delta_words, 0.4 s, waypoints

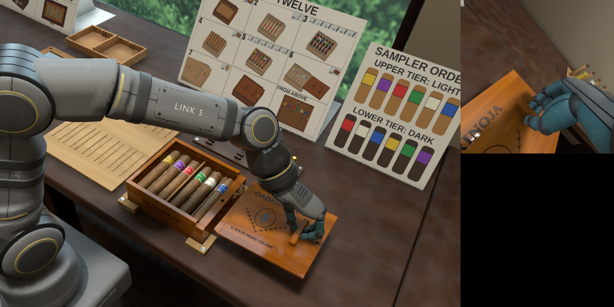R 168 574 397, 4 100 -3, 85 -5 -53, 8, tips 13 29 104, 20 49 105, 6 49 105. Base. Camera 656, 6 71 71, 100 -8 0

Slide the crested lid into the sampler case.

R left 7 up 1 away 2 tipaway 1 ccw 1 tipleft 3 close 8t501509497i499497499m500496499 B500500500
